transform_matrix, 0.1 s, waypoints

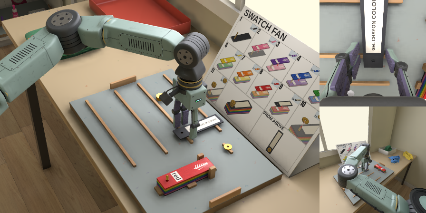R 698 -298 48, 0 0 -100, -26 -97 0, 49. Base. Camera -50 -916 903, 56 54 -63, 70 -71 1
matrix: 0.967 -0.256 0.001 0.698 -0.256 -0.967 0.000 -0.298 0.001 -0.001 -1.000 0.048; gripper: 0.049
base: 0.000 0.000 0.000

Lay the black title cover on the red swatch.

matrix: 0.968 -0.252 0.001 0.698 -0.252 -0.968 0.003 -0.298 0.000 -0.003 -1.000 0.046; gripper: 0.030
base: 0.000 -0.001 0.000
